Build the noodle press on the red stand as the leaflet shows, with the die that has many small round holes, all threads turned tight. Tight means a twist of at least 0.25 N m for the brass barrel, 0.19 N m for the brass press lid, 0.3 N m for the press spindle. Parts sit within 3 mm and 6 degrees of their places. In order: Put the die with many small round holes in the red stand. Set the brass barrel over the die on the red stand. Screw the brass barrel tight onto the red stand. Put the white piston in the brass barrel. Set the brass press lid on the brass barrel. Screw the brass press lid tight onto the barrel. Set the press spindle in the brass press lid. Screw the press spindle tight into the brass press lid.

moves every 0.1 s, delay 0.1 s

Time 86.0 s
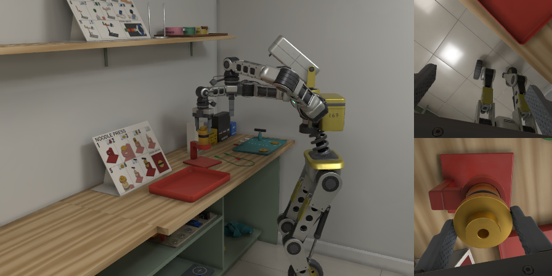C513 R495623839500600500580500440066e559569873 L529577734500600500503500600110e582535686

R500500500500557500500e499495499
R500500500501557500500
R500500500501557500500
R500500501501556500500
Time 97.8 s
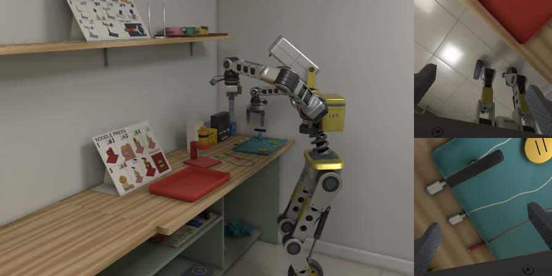C513 R581641954500600499576500436105e642577917 L529577734500600500503500600110e582535686

R517509523500483500500
R509505513500490500500
hold
hold
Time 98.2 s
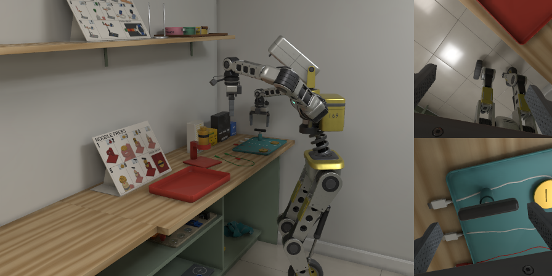C513 R587644962500600500589500454105e642577917 L529577734500600500503500600110e582535686

hold
hold
R502507498500501500500
R505513497500502500500
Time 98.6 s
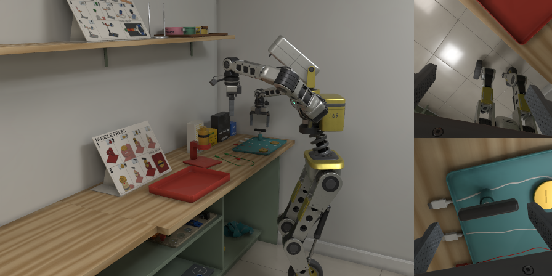C513 R587645962500600500589500454105e642577917 L529577734500600500503500600110e582535686

R504517498
R502517499
R500514500
R500510500
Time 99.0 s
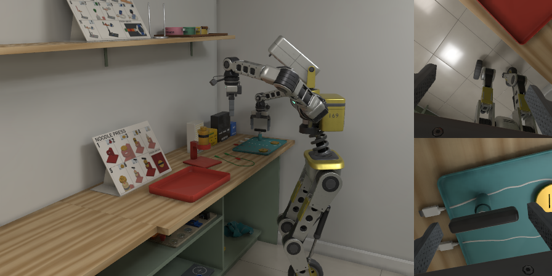C513 R589652962500600500588500452105e642577917 L529577734500600500503500600110e582535686

R500506500
Re500504499
hold
hold
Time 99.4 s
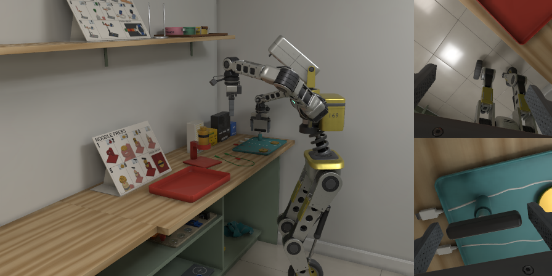C513 R589654962500600500588500452105e641577917 L529577734500600500504500600110e582535686

hold
R500500500500500500467
hold
hold
hold
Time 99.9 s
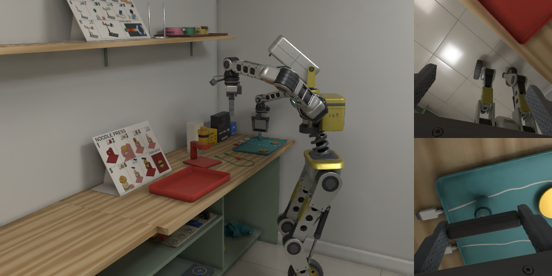C513 R589654962500600500588500452083e642578917 L529577734500600500503500600110e582535686

R500498499
R500490499
R500479500
R500465500
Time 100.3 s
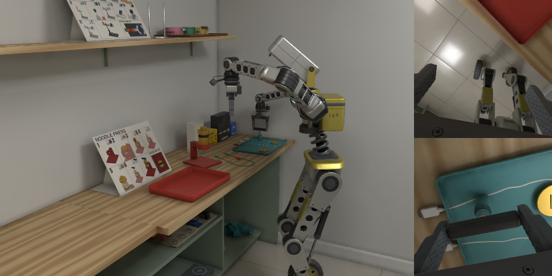C513 R589651961500600500588500452083e642578917 L529577734500600500503500600110e582535686

R500456500
R499451498
R496451495500499499500
R488454485500495499500e496500501
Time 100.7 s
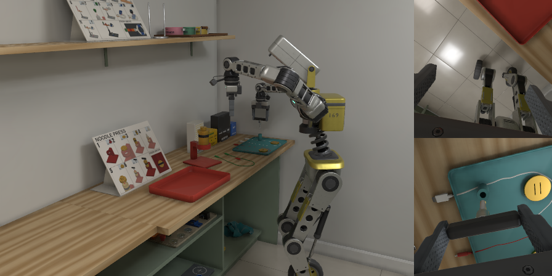C513 R589632961500600500588500452083e645577917 L529577734500600500503500600110e582535686

R478459473500491500500e493501502
R469467462500488500500e488499503
R464474455500485500500e484497504
R461478452500484500500
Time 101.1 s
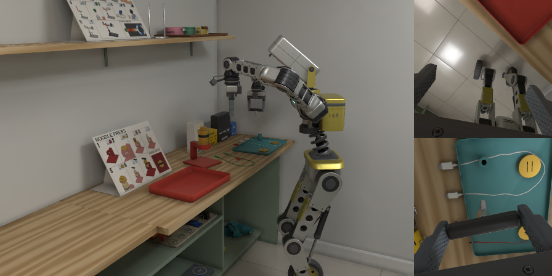C513 R576614945500600501595500469083e641576918 L529577734500600500503500600110e582535686

R461479451499484500500
R461478451499484500500
R462479451499484500500
R462480451500484500500
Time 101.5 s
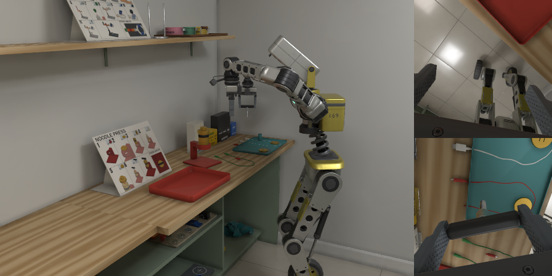C513 R562606927500600501599500489083e632574919 L529577734500600500503500600110e582535686

R461481451500484500500
R460483450499484500500e457487494
R460485450499484500500
R460487450500484500500
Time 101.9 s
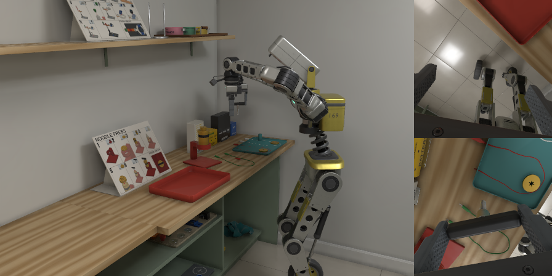C513 R546598905500600500599500513083e614570917 L529577734500600500504500600110e582535686

R460489449500484500500
R460491448500484501500
R460493448500483501500e454486474
R460494449499483500500e458481470
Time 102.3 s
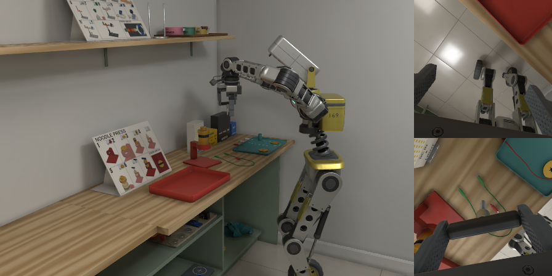C513 R529594882500600501593500537083e593564910 L529577734500600500503500600110e582535686

R460495449499484500500
R459496448500484501500
R460497448500483501500
R461497450500483501500
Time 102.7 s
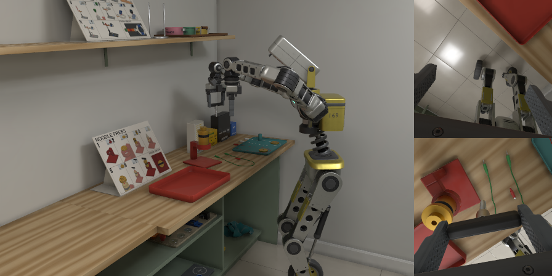C513 R512592860501600500581499559083e574558894 L529577734500600500503500600110e582535686

R463498453500485501500
R470503462500488500500
R479510473500491500500
R489516487500495501500
